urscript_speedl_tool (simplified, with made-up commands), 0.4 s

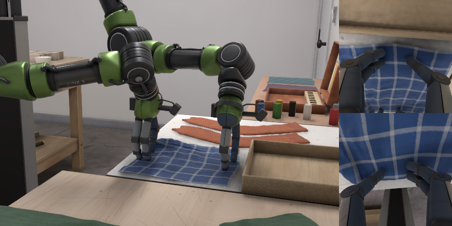R -50 323 952, 0 100 0, -30 0 -96, 40, tips 0 -29 145, 12 28 147, -12 28 147. L 141 323 892, 0 100 0, -30 0 -96, 39, tips 0 29 145, 12 -28 147, -12 -28 147. Base. Camera 1160, 0 23 97, 100 -1 0

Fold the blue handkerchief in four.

right: speedl(in_tool([-0.001, 0.001, 0.000, 0.00, 0.00, 0.00]), a=5)
right: rq_move(193)
right: set_thumb([0.000, 0.013, 0.000])
right: set_index([0.000, -0.012, -0.001])
right: set_middle([0.000, -0.012, -0.001])
left: speedl(in_tool([0.000, 0.000, 0.000, 0.00, 0.00, 0.00]), a=5)
left: rq_move(194)
left: set_thumb([0.000, -0.012, -0.001])
left: set_index([0.000, 0.012, 0.000])
left: set_middle([0.000, 0.012, 0.000])
set_base([0.000, 0.000, 0.000])
